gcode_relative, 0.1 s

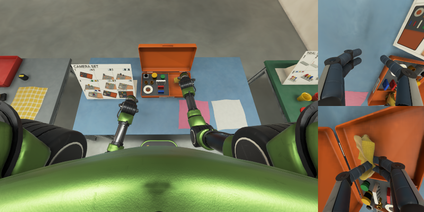R 649 -184 84, 38 0 -93, -92 6 -38, 0, tips 0 -6 142, 12 7 145, -12 7 145. L 415 179 112, 14 -1 -99, 97 19 14, 43, tips 0 31 146, 12 -29 147, -12 -30 147. Base. Head 0 69. Camera 89 0 953, 36 0 -93, 0 -100 0

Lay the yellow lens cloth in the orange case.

T1 G91 G1 X-4.5 Y-0.1 Z-3.3
T2 G91 G1 X0.0 Y0.0 Z0.0 A0.0 B0.0 C0.0 S43.4
